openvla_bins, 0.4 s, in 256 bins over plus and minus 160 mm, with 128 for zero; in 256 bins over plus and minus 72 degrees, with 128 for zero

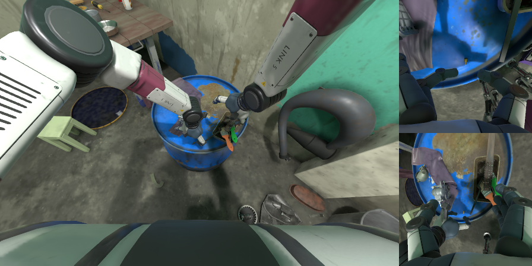R 118 -93 552, -15 0 99, 84 53 13, 109, tips 0 -64 145, 23 63 147, 0 62 147, -23 62 147. L -29 30 679, 0 47 88, 73 61 -32, 33, tips 0 31 129, 23 -102 129, 0 -20 131, -23 -102 129. Camera 665, 0 -47 -88

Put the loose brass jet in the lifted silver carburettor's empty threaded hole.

128 128 128 128 128 128 221 128 128 128 128 128 128 128 128 128 128 128 128 128 128 128 128 128 128 42 128 122 128 128 128 128 128 128 128 128 128 128
